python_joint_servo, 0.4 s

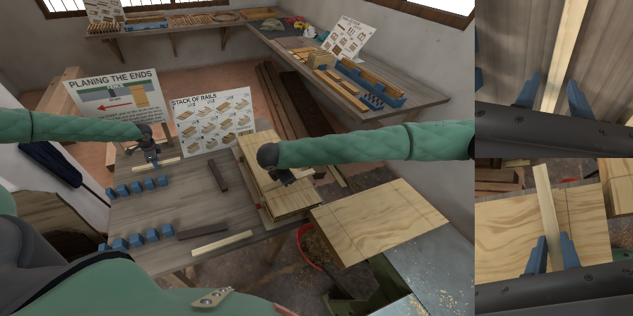R joints 83 25 -112 118 56 -98 -30, 619 -47 942, 32 -41 -86, -78 -63 1, 21. L joints 78 73 -116 96 80 -53 -28, 635 599 802, 0 -1 -100, 83 56 0, 42. Torso joints 824. Base. Head 16 49. Camera 139 27 1580, 63 18 -76, 27 -96 0
right.servo_j([1.444, 0.429, -1.956, 2.057, 0.976, -1.719, -0.527])
right.gripper.move(0.021)
left.servo_j([1.360, 1.268, -2.018, 1.683, 1.405, -0.927, -0.493])
left.gripper.move(0.042)
torso.move(0.824)
base.move(0.000, 0.000, 0.000)
head.move(0.278, 0.851)

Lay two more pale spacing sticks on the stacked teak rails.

right.servo_j([1.382, 0.419, -1.981, 2.003, 0.934, -1.716, -0.456])
right.gripper.move(0.042)
left.servo_j([1.351, 1.260, -2.018, 1.672, 1.406, -0.919, -0.495])
left.gripper.move(0.002)
head.move(0.275, 0.849)
